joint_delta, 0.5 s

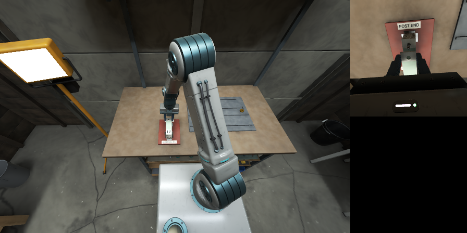R joints -24 37 -4 115 14 33 8, 472 177 117, -8 7 -99, 0 -100 -7, 35. Torso joints 553. Base. Camera -3 148 795, 59 -2 -81, -3 -100 0

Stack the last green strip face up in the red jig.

R507520498468499513499494 B500500500
